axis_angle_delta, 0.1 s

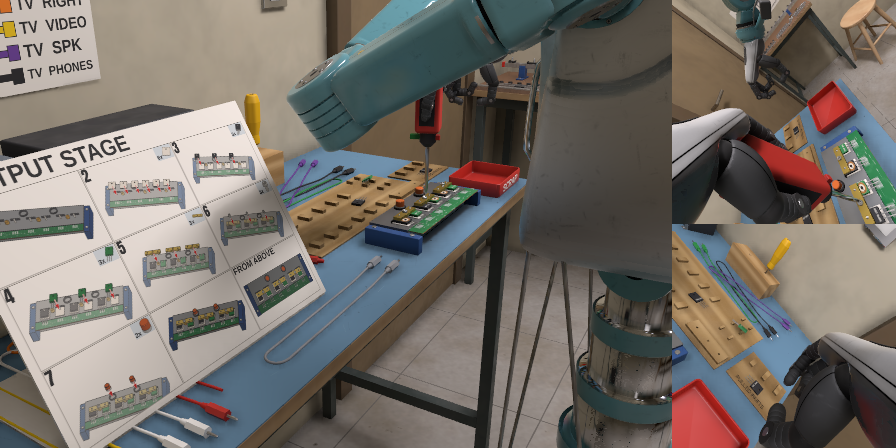R 478 -333 157, 0 0 -100, 94 35 0, 14, tips 17 26 107, 18 68 107, 6 44 74. L 406 -71 208, 16 1 -99, -40 91 -6, 35, tips 14 -16 124, 19 -66 126, 5 -67 126. Base. Camera -214 893 453, 61 -70 -37, -76 -65 -1

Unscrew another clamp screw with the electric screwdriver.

right position: 0.0 0.0 0.0; rotation: 0.56 -0.83 0.04 0.1; gripper: 1.4; thumb: -0.1 0.0 0.0; index: 0.0 0.0 0.0; middle: 0.0 0.0 -0.1
left position: 0.0 0.0 -0.7; rotation: -0.07 -1.00 0.00 0.7; gripper: 2.0; thumb: 0.3 -4.0 -1.3; index: 0.1 3.0 -1.3; middle: 0.0 1.7 -0.7
base: 0.0 0.0 0.0
